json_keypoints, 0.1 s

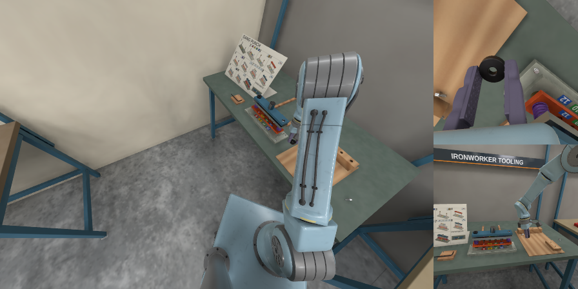R 519 15 112, -26 -4 -97, -16 99 0, 26. Camera 5 210 700, 51 20 -84, 36 -93 0
{"arm": {"points": [549.7, 20.4, 227.8, 522.6, -7.7, 111.9, 515.4, 38.1, 111.8]}}

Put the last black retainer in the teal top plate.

{"arm": {"points": [590.0, 44.8, 254.4, 560.3, 29.8, 138.7, 557.0, 50.1, 138.7]}}
